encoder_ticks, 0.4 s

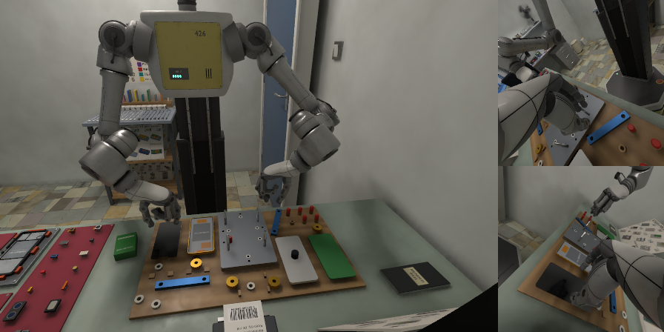R joints 13 16 -22 112 52 -91 -47, 492 -96 79, 0 2 -100, 6 100 2, 33, tips 13 16 134, 16 85 136, 6 47 80, -11 43 71. L joints 19 42 -23 110 87 -95 -73, 469 235 114, -1 -5 -100, 45 89 -5, 22, tips 15 -32 134, 26 -70 135, 7 -69 135, -11 -44 71. Torso joints 841. Base. Camera 1088 63 544, -88 14 -45, 15 99 1
2196,2230,1799,3320,2639,1016,1519,33,13,16,134,16,85,136,6,47,80,-11,43,71,2263,2526,1789,3301,3041,970,1223,22,15,-32,134,26,-70,135,7,-69,135,-11,-44,71,841,0,0,2048

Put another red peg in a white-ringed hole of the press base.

2197,2230,1799,3318,2639,1016,1518,33,13,16,134,16,85,135,6,47,80,-11,43,71,2134,2590,1893,3349,3057,1018,1244,22,15,-32,134,26,-70,135,7,-69,135,-11,-43,71,841,0,0,2048
